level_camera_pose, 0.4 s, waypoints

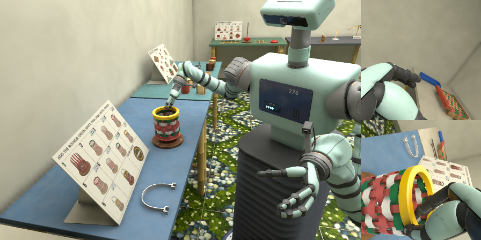R -77 476 1085, -45 89 4, -23 -8 -97, 21, tips 17 28 105, 17 50 106, 3 73 105. L 163 346 355, -99 15 -8, -7 3 100, 81, tips 13 10 103, 18 -89 104, 3 -89 105. Base. Camera 641, -2 46 89, 100 5 0
R481619521455589504477492403021t500500500i500500500m500500500 L541587339401515492493503600081t500500500i500500500m500500500 B500500500

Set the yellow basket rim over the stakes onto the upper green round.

R481619521455589504477493403049t504480502i499510501m500513500 L541587339401514492493503600081
